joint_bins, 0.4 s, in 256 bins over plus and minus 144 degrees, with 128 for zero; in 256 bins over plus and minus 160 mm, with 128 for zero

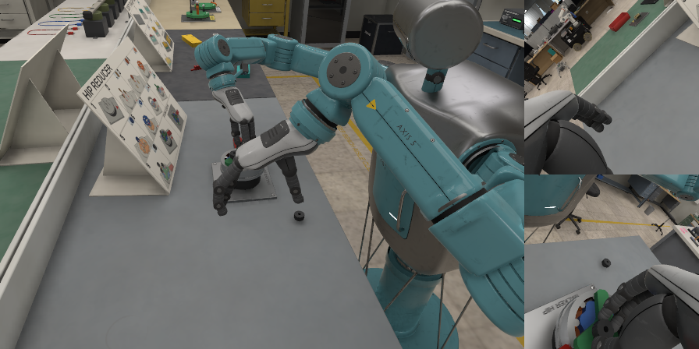R joints 114 36 -84 83 127 -85 -62, 529 -121 951, 0 -1 -100, -37 93 -1, 15, tips 15 32 124, 24 63 125, 6 61 125. L joints 125 52 -72 111 80 -97 57, 541 232 1061, 1 0 -100, -100 0 -1, 96, tips 15 12 123, 21 -106 124, 4 -106 125. Torso joints 156. Base. Camera 620 642 1409, -16 -80 -58, -99 17 3

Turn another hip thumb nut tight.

138 137 118 148 110 149 177 1 128 128 128 128 127 128 128 128 128 128 128 128 128 128 128 128 255 128 128 128 128 128 128 128 128 128 127 128 128 128
